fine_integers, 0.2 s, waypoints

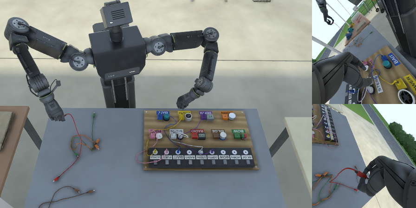R 336 -352 353, -3 -2 -100, 94 34 -4, 2, tips 15 28 90, 15 48 92, 6 38 53, -8 35 47, -18 35 43. L 328 292 191, 3 -3 -100, 9 100 -3, 15, tips 13 -20 104, 13 -58 105, 5 -37 63, -9 -34 55, -18 -33 50. Base. Camera 1162 -169 1436, -57 21 -79, 31 95 3
33603,-35157,35332,-17901,-25645,587,243,1476,2784,9032,1527,4804,9186,569,3770,5274,-811,3517,4710,-1819,3480,4263,32848,29248,19126,1386,31045,-496,1500,1292,-1992,10439,1269,-5846,10536,517,-3658,6254,-854,-3371,5517,-1809,-3311,4987,0,0,0

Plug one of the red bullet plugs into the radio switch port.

31967,-33133,43710,-17407,-26792,-3077,0,1572,3415,8768,1706,4122,8858,569,3773,5266,-817,3531,4691,-1794,3482,4260,32862,29222,19131,1382,31041,-475,1495,1286,-1934,10429,1231,-5895,10480,513,-3653,6239,-868,-3346,5453,-1763,-3320,4925,5,-2,0
